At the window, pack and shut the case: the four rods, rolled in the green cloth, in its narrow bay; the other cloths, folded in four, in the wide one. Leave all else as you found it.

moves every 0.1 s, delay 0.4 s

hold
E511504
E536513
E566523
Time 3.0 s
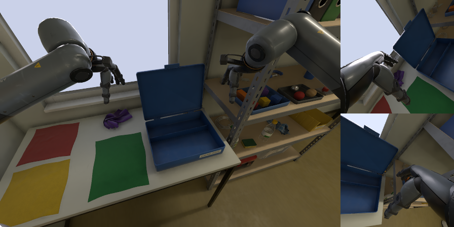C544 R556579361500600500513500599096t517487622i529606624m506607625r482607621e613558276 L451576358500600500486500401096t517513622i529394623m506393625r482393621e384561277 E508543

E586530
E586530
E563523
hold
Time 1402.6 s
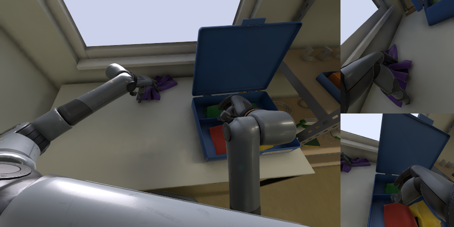C557 R549613322473593524535486593022t517527623i525566624m506566625r486566621e551624216 L474647377504600503426505433096t517512622i529394623m506394625r482393621e403594286 E510556

L499501499499500501500t500491501i499515501m500510499r501511500
L499499499t500489502i499515501m500512500r501512500
L500495499t500485501i499512500m500513500r501512500
L500491499t500487500i499512500m500513500r501512500
L499488499t500489500i499512500m500512500r501512500
L498487499t500489500i499512500m500512500r501512500
L497487499t500488500i499512500m500512500r501512500
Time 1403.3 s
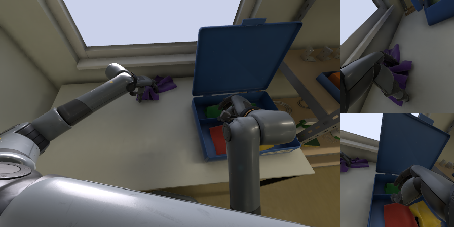C557 R549613322473593524535486593022t517527623i525566624m506566625r486566621e551624216 L474647376503600503426504433084t517505623i528407625m506402624r483403621e403593286 E510556

L496489499500499500500t500490500i500505500m500512500r501512500
L496493499499497500500t500491500i500505500m500505500r500505500
L496496500499496501500t500498500m500505500r500505500
L496497501499496501500t500497500
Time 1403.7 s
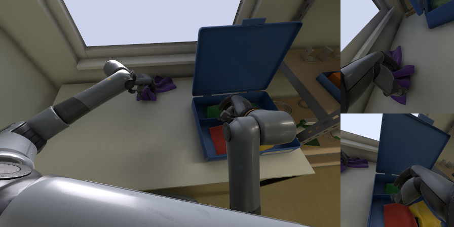C557 R549613322473593524535486593022t517527623i525566624m506566625r486566621e551624216 L473643375503600502426504433058t517492624i527420625m506416624r484416621e402592286 E510556

L496498501499496501500t500500499m500500501r500504500
L496498500499495501500t501490499i500506499m500502500r501506500
L496498500500495501500t500498500i500499500m500501500r500501500
L495499500500496501500t500496500i500502500m500502500r500502500
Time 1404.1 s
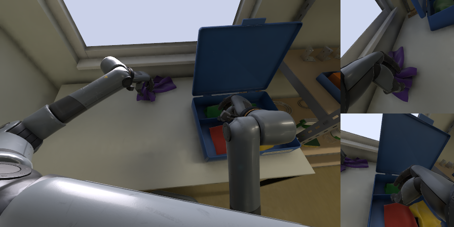C557 R549613322473593524535486593022t517527623i525566624m506566625r486566621e551624216 L472639375503600502428503430035t517480624i526429625m506427624r485427621e400591285 E510556

L495499500499496501500t499502500i500497500r500497500
L495499500499495501500
L493499500499496501500i500498500
L491499499499497501500
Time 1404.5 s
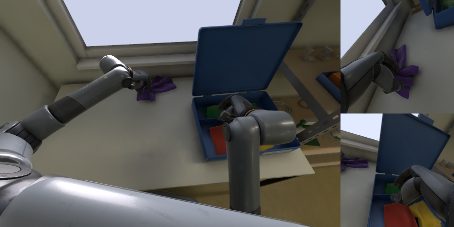C557 R549613322473593524535486593022t517527623i525566624m506566625r486566621e551624216 L470638375501600501433501426027t517475623i525433624m506430625r486433621e400591285 E510556

L490501499
L490504499500499500500
L492505499
L494504500
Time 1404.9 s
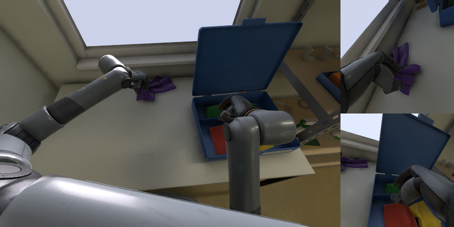C557 R549613322473593524535486593022t517527623i525566624m506566625r486566621e551624216 L468637375500600500438500422029t517476623i526431624m506431625r485430621e399590284 E510556

L497502500
L499501500
hold
hold
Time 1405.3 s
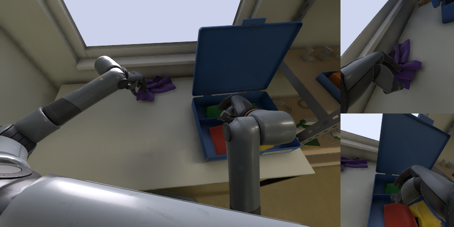C557 R549613322473593524535486593022t517527623i525566624m506566625r486566621e551624216 L463639375500600499440499420030t517477623i526430625m506431625r485430621e398590282 E510556

hold
L499500500500497500500t500502500i500498500m500497499r500498500
L498500500500495500500
L497500500501492501500m500498500
L496500501501489501500
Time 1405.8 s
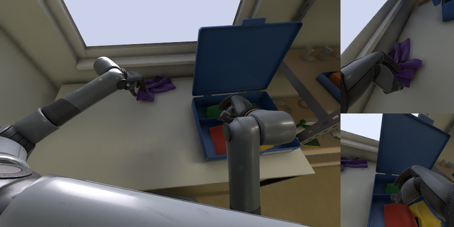C557 R549613322473593524535486593022t517527623i525566624m506566625r486566621e551624216 L462639375499600499440499420030t517477623i526430625m506431625r485430621e397590282 E510556

L495500501501486500500
L494500501501485500500
L494501501501484501500
L495502501500484501500
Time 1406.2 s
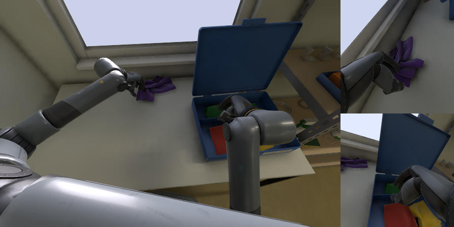C557 R549613322473593524535486593022t517527623i525566624m506566625r486566621e551624216 L461639375499600500447499415034t517478623i526428625m506428624r485428621e398591281 E510556

L496502500500484501500
L497503500501484501500
L499505500501485500500
L500507500500486500500
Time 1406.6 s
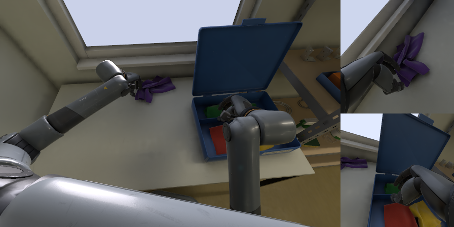C557 R549613322473593524535486593022t517527623i525566624m506566625r486566621e551624216 L459639376499600500465500406034t517478623i526428625m506428625r485428621e399594279 E510556

L501508500500489500500
L501509500500493501500
L502509500500496501500
L504507501
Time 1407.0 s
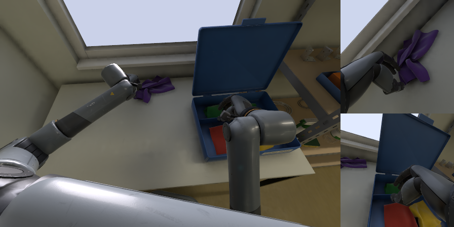C557 R549613322473593524535486593022t517527623i525566624m506566625r486566621e551624216 L457641376498600501489500401034t517478623i526428625m506428625r485428621e402599278 E510556

L504505501
L502503500
L501501500
hold
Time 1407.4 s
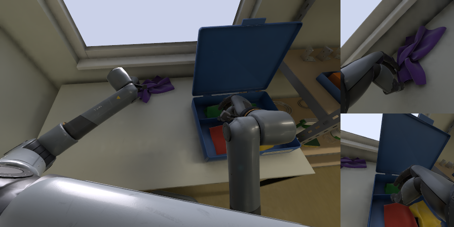C557 R549613322473593524535486593022t517527623i525566624m506566625r486566621e551624216 L458645376498600500501500400034t517478623i526428625m506428625r485428621e406602278 E510556

hold
L501501500
L502502500500501499500
L501503500
hold
L500502500499500500500
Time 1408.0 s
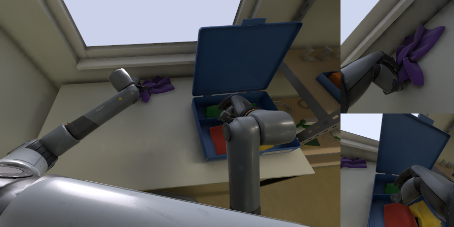C557 R549613322473593524535486593022t517527623i525566624m506566625r486566621e551624216 L459646376498600500501500400034t517478623i526428625m506428625r485428621e407603278 E510556

hold
Li500499501
L500503499
hold
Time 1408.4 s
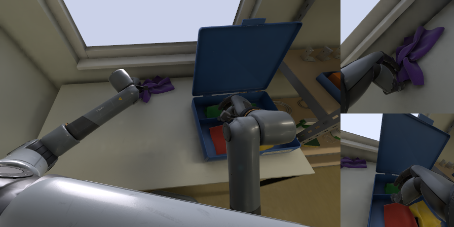C557 R549613322473593524535486593022t517527623i525566624m506566625r486566621e551624216 L459646377499600501500501400034t517478623i526429624m506428625r485428621e407603278 E510556

hold
L500504500
Li500498500
hold
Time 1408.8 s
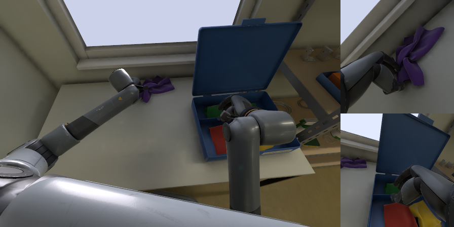C557 R549613322473593524535486593022t517527623i525566624m506566625r486566621e551624216 L460646377499600501500501400034t517479623i526429625m506428625r485428621e407603278 E510556

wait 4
L500502500501500500500t500506500i501491500m500494500r499494500
L500503499503500500500i501490500
L500503498506500501500i501489500
R500500500 L500501497509500501500
L500501497511500500500i500499500
L499501497512501499500t501502501i500504500
L499502498513502499500t501502501
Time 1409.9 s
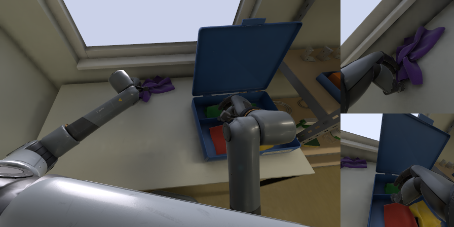C557 R549613322473593524535486593022t517527623i525566624m506566625r486566621e551624216 L460646376499600503500503400042t516482623i526423625m506424625r485424621e407603277 E510556

L499502498514503499500t501502501
L500503497513504500500i500502500
L500504498512505500500i500501500
L500504499511508499500
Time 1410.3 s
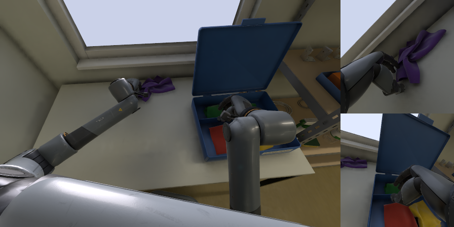C557 R549613322473593524535486593022t517527623i525566624m506566625r486566621e551624216 L460645376499598518500518402047t516483623i527419625m506422625r485422621e405605271 E510556

L500504499510510499500t500501500
L500505500508511499500
L500505500506512498500
L500504500505512498500
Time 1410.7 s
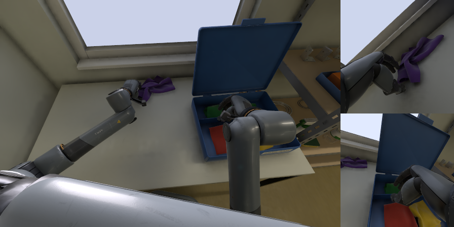C557 R549613322473593524535486593022t517527623i525566624m506566625r486566621e551624216 L460644376502593536494536407046t517485624i526422625m506422625r485422621e404608263 E510556

L500504500505512499500
L501504501504513499500t500503501
L501504501503514499500t500504501
L501504501501514500500
